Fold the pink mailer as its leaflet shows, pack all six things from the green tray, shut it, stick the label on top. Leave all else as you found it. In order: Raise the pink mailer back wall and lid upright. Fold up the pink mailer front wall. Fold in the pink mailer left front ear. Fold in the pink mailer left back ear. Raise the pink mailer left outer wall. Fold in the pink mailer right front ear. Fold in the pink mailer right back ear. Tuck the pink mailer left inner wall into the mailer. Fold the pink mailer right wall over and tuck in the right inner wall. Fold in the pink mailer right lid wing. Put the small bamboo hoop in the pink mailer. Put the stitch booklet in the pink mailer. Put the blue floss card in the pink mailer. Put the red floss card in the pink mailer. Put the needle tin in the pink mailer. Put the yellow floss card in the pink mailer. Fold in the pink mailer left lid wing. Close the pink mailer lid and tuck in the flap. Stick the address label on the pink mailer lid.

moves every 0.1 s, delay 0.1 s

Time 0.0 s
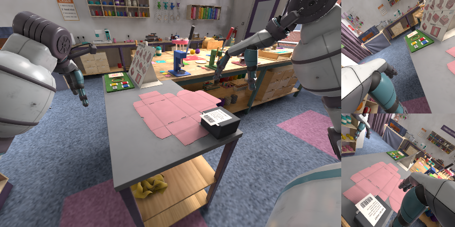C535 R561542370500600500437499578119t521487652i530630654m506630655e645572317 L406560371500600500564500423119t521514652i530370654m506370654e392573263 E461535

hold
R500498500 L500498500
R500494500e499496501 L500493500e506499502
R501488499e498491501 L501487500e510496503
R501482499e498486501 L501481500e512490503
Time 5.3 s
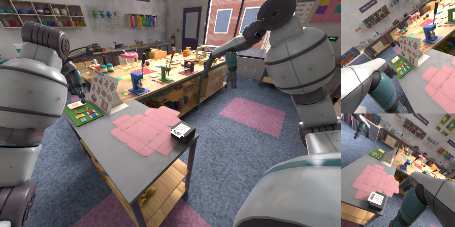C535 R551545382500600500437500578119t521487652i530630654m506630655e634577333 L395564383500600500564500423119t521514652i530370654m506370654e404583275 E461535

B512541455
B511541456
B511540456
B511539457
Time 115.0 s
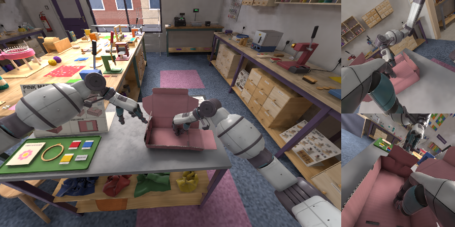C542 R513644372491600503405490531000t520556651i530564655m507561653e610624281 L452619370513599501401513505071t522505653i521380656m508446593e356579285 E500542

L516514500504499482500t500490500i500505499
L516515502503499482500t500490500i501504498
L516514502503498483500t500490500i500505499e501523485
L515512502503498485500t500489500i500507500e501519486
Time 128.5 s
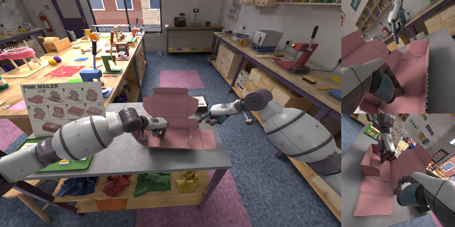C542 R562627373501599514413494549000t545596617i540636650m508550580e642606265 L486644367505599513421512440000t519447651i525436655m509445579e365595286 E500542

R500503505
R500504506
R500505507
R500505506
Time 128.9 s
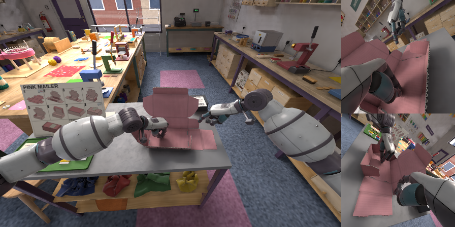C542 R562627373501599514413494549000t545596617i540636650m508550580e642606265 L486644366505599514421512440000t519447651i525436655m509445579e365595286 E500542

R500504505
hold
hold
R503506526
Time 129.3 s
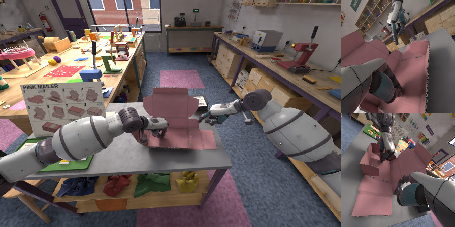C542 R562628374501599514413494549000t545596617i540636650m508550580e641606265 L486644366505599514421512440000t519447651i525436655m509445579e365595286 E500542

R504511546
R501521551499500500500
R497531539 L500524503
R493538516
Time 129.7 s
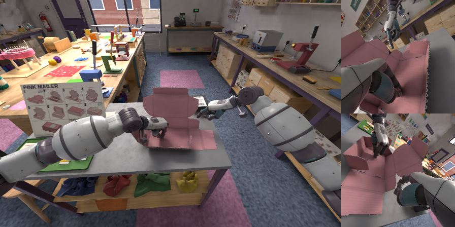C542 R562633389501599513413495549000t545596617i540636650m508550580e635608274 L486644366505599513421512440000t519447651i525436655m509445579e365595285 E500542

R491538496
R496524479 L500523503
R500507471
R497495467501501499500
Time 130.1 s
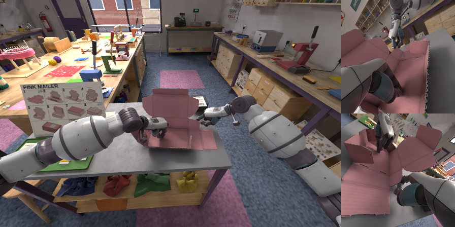C542 R560643385502599513413495549000t545596617i540637649m508550580e632612272 L486644366505599513421512440000t519447651i525436655m509445579e365595285 E500542

R489493467501502499500
R478493473501503499500
R469496480500503500500
R463500490500503500500i501500500
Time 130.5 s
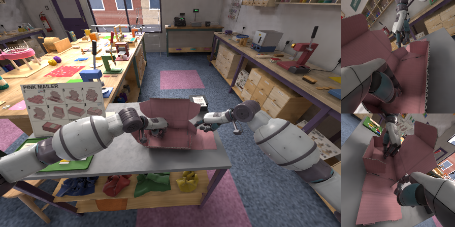C542 R554640372504599516415495552000t545596617i540636650m508550580e638612263 L486644367505599514421512440000t519447651i525436655m509445579e365595286 E500542

R462505499501502499500
R464510511501502499500
R469512518501502499500
R482510516
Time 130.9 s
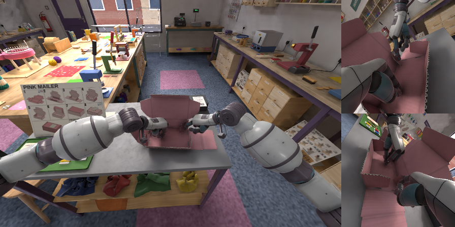C542 R539641371505598517417495556000t545596617i540634650m508550580e631618266 L486644367505599514421512440000t519447651i525436655m509445579e365595286 E500542

R494506508500501500500i500502499
Ri500502499
R503502501
R514498495499499500500e511496490
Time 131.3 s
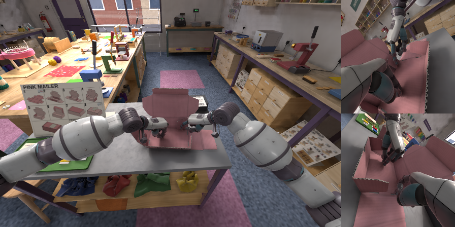C542 R536642373506598518418495557000t545596617i541636649m508550580e627620269 L486644366505599514421512440000t518447651i525436655m509445579e365595286 E500542

R528493489498498501500e522489482
R540493490498498501500i499501500e529484478
R544494492i499500500
R541492484499499500500
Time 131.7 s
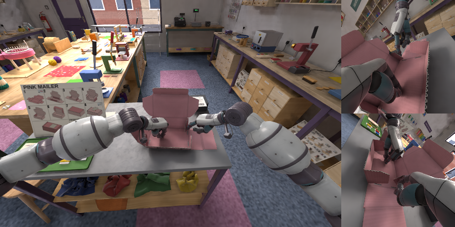C542 R548639369504598517416494555000t545596617i540637649m508550580e634616263 L486644367505599514421512440000t518447651i525436655m509445579e365595286 E500542

R533487476
R519491481
R507498494
hold
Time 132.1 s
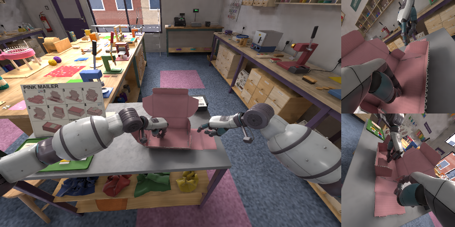C542 R559634360504598517416494554000t545596617i540637649m508550580e646608253 L486644367505599514421512440000t518447651i525436655m509445579e365595286 E500542

hold
L500524503
R500503504498502503500
R498503506495506508500
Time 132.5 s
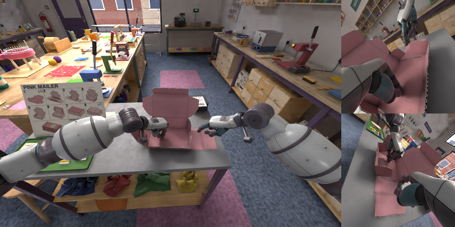C542 R559634360504599517416494554000t545596617i540637649m508550580e646608252 L486644366505599514421512440000t518447651i525436655m509445579e365595286 E500542

R495503508492509513500
R494504508491511515500
R494504508491511515500
R495504508491511514500
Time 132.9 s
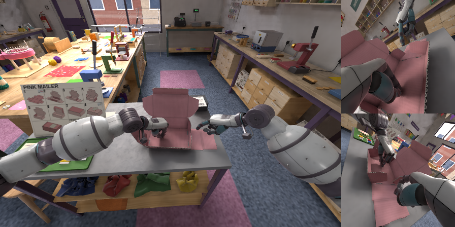C542 R557634361488599507426486566000t545596617i540637649m508550580e644611251 L486644366505599514421512440000t518447651i525436655m509445579e365595286 E500542

R495504507491510514500
R495504507491510514500
R495505507491511515500
R494505507491511515500
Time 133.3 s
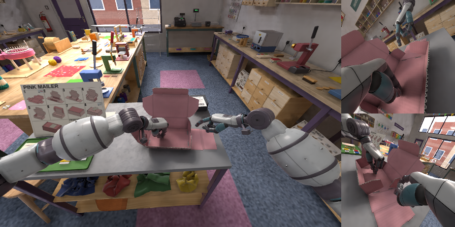C542 R553634362468595498440481578000t545596617i540637649m508550580e641616249 L486644366505599514421512440000t518447651i525436655m509445579e365595286 E500542

R495505507491511515500
R495505507491511514500
R494506506491510514500
R494505506492510515500
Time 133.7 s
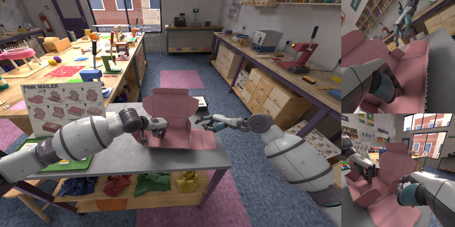C542 R550635363448585493457481588000t545596617i540637649m508550580e637621246 L486644366505599514421512440000t518447651i525436655m509445579e365595286 E500542

R494505506492511515500
R494506506491511514500
R494506506491511514500
R494506506491511515500
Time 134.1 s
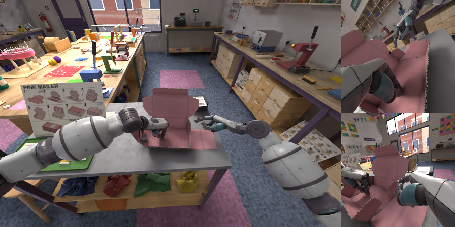C542 R547635364430571493475485595000t545596617i540637649m508550580e633627241 L486644366505599514421512440000t518447651i525436655m509445579e365595286 E500542

R494506505491511515500
R493506505491510514500
R493506506492511514500
R493506506492511514500e480518485
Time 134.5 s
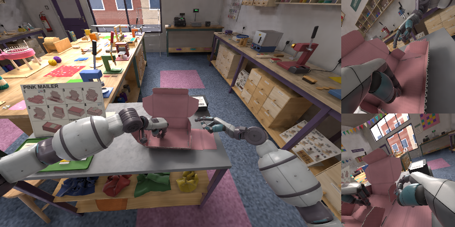C542 R544636365416554497492493599000t545596617i540637649m508550580e627633236 L486644366505599514421512440000t518447651i525436655m509445579e365595286 E500542

R495506504493509512500
R497504504496505507500
hold
hold
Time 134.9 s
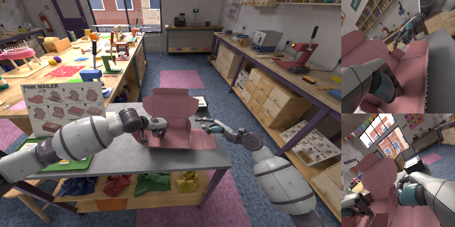C542 R541636366409542503503500600000t545596617i540637649m508550580e621639231 L486644366505599514421512440000t518447651i525436655m509445579e365595286 E500542

R500504503
hold
hold
R501503503
hold
R500503503
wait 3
Rt500492510i499503498m500500504
Rt500463532i496510494m499508529
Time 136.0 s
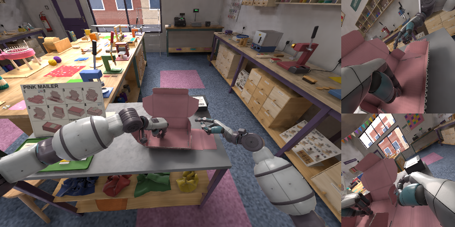C542 R541636366409542503503500600000t545596617i540637649m508550581e621639231 L486644366505599514421512440000t518447651i525436655m509445579e365595286 E500542

Rt489408536i493516488m499541554
Rt485381508i492518486m499592548
Rt482404486i494510491m499598519
Rt488452481i497507493m499561497
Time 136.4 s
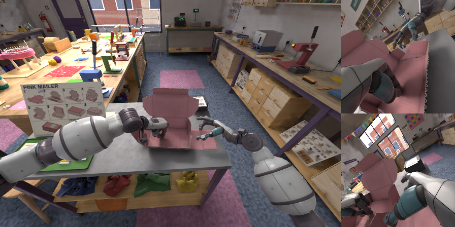C542 R541636366409542503503500600119t533491652i532655636m507615642e621639231 L486644366505599514421512440000t518447651i525436655m509445579e365595286 E500542

Rt493479485m499521494
Rt497491491i500503497m500509496
hold
Rt500498496m500505497
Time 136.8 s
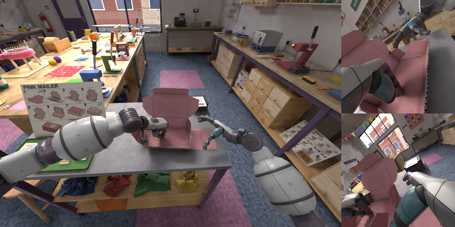C542 R541636366409542503503500600119t523456633i530660631m506657633e621639231 L486644366505599514421512440000t518447651i525436655m509445579e365595286 E500542

R500504504499499500500t497500498
R493510507499496500500t498500499
R484518512499491500500
R477521514500489500500
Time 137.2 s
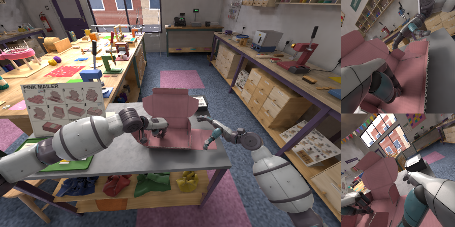C542 R539638367409542499499500600119t521455630i530660630m506660631e620639232 L486644367505599514421512440000t518447651i525436655m509445579e365595286 E500542

R475518514500491500500
R476513509500495500500
R478507504499498500500
R485504496
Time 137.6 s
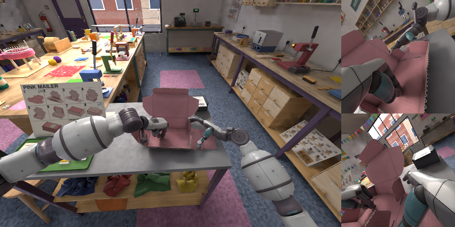C542 R529643369410542489487500599119t521455630i530660630m506660631e615641241 L486644366505599514421512440000t518447651i525436655m509445579e365595285 E500542

R493503490
R496504487500503499500
R495504489500506500500
R492502495500509500500
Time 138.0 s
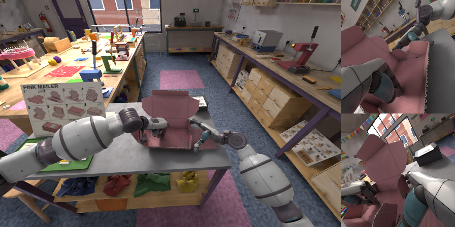C542 R525644364410543491490500600119t521455630i530661630m506660631e614642238 L486644366505599514421512440000t518447651i525436655m509445579e365595286 E500542

R489502502499511500500i500499501
R491500508499509500500
R495499511
R498499510
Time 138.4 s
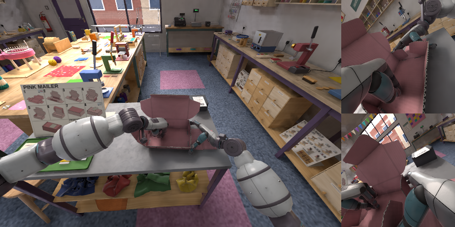C542 R523643365409542502502500600119t520455629i530660631m506660631e611645232 L486644366505599514421512440000t518447651i525436655m509445579e365595286 E500542

hold
Rt503501501
hold
Rt503502501i500498501m500499501
Rt502506505i500495505m500495505
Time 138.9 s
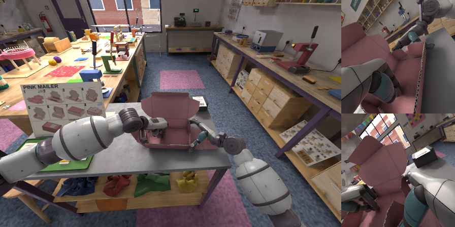C542 R522642366409542501502500600119t519455629i530660631m506660631e611644234 L486644366505599514421512440000t518447651i525436655m509445579e365595286 E500542

Rt502508509i500499501m500492508
Rt502512511i500501499m500490509
R497503504m500495504
Rt503506505m500495504
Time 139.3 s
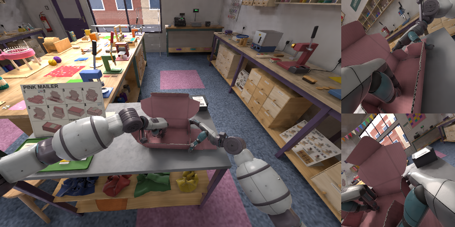C542 R523642366409542501502500600119t519458634i530658632m506653639e611644234 L486644366505599514421512440000t518447651i525436655m509445579e365595286 E500542

R496504505t503506503i500496503m500500499
hold
hold
Rt502507504i500499501
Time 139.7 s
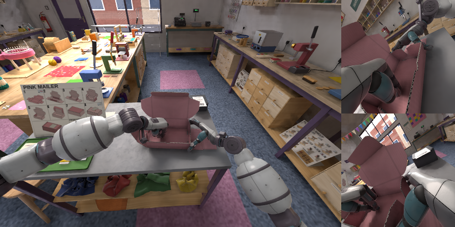C542 R523642366409542501501500600119t519460635i530657633m506650640e611644234 L486644366505599514421512440000t518447651i525436655m509445579e365595286 E500542

hold
hold
hold
hold
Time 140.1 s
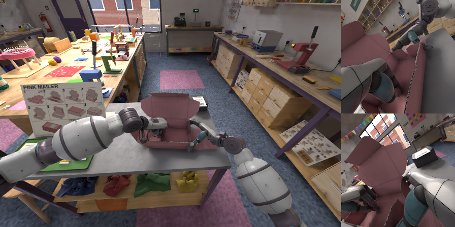C542 R523642366409542501501500600119t519463636i530657633m506650640e611644234 L486644366505599514421512440000t518447651i525436655m509445579e365595286 E500542

hold
hold
R497504503
R497504502
R497504502
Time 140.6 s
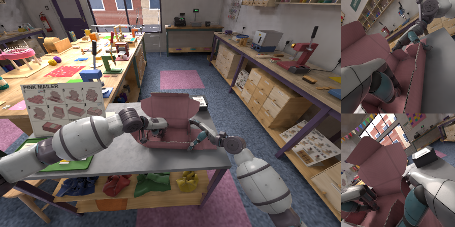C542 R523642366409542501501501600119t519463636i530657633m506650640e611644234 L486644366505599514421512440000t518447651i525436655m509445579e365595286 E500542

hold
hold
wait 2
R498504502
R500504501i501500500
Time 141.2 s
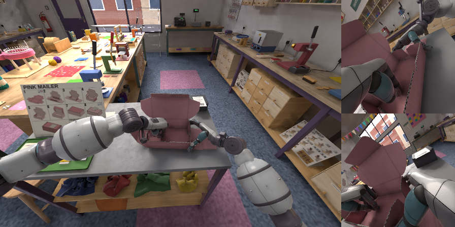C542 R523642365409542501501501600119t519464637i530657633m506650640e611644234 L486644366505599514421512440000t518447651i525436655m509445579e365595286 E500542

Rt501503502
Rm500499501
Ri500499500m500498501
Rt500501501
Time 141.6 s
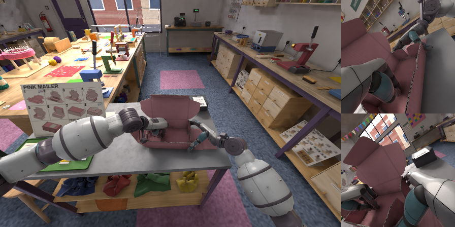C542 R523642364409542501502500600119t520466638i530657633m506651640e612644233 L486644366505599514421512440000t518447651i525436655m509445579e365595286 E500542

hold
hold
Rt489500501i504494506m500494506
R499504503t490502503i506494506
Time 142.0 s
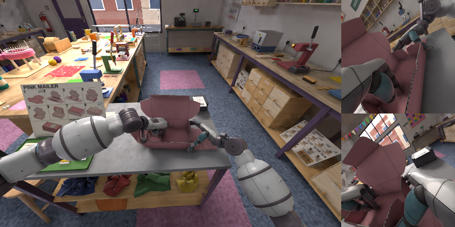C542 R523642365409542502502500600119t519466638i531656633m506651640e611644232 L486644366505599514421512440000t518447651i525436655m509445579e365595286 E500542

Rt490505504i508494506m500494506
Rt490505502i505494506m499494506
Rt488504500i500494506m499494506
Rt487501497i494494505m499494506
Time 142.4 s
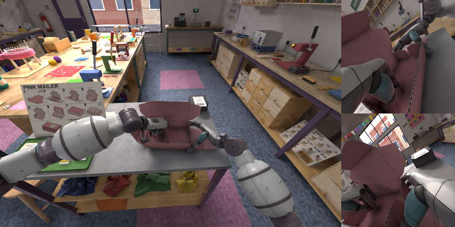C542 R523642365410542503503500600119t504470642i538651640m506647648e611644232 L486644366505599514421512440000t518447651i525436655m509445579e365595286 E500542

Rt488499495i490494504m500493505
Rt492497495i489494504m501493505
Rt500497498i489493504m502493505
Rt498498498i494493504m502494505
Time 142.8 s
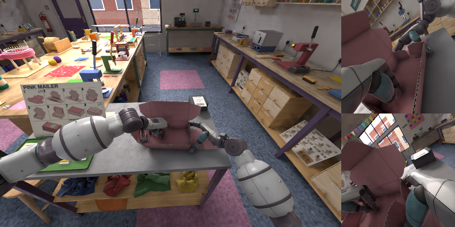C542 R524642365410543504504500600119t491469637i528650642m505645652e611644232 L486644366505599514421512440000t518447651i525436655m509445579e365595285 E500542

Rt499500499i502493504m502498503
Rt499500500i509493505m502501501
R497504501t500501501i511493505m501503497
R496501502t500502501i510493505m499507494
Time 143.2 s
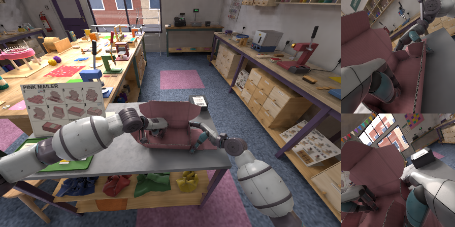C542 R524642365410542504504500600119t492469637i529651643m508646655e611644232 L486644366505599514421512440000t518447651i525436655m509445579e365595285 E500542

R495498504t495503499i510492505m497507494
R494496504t495503499i510492504m498502498
R494496504t501499501i507492505m499497502
Rt506497501i502493504
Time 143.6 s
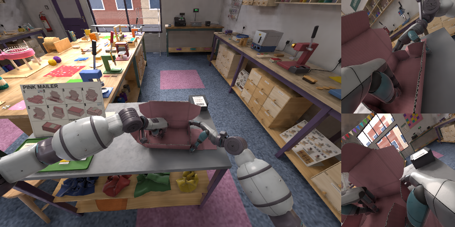C542 R523641366409542503505502600119t488473638i537650644m505651649e611644233 L486644366505599513421512440000t518447651i525436655m509445579e365595285 E500542

Rt504496500i497493504
Rt501493496i493493504
Rt497495495i491493503
Rt500501500i491492504
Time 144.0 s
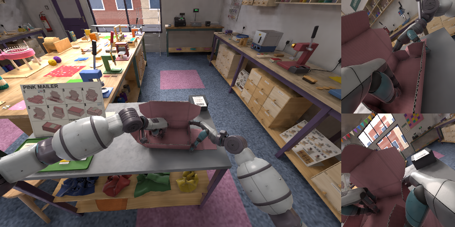C542 R523640366409542503504501600119t490469637i532651643m505648652e611644234 L486644366505599514421512440000t518447651i525436655m509445579e365595285 E500542

Rt504505504i495488506
Rt506505506i500487507
R497506500t504507505i506486507
Rt503506504i510486507
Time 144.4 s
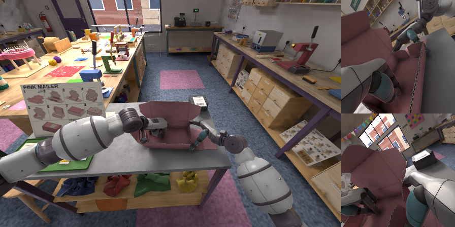C542 R523639366410543503503500600119t491473640i528650644m505648652e611644234 L486644366505599514421512440000t518447651i525436655m509445579e365595286 E500542

Ri510486507
Ri509487506
Ri506491505 L499523504
Ri501493504
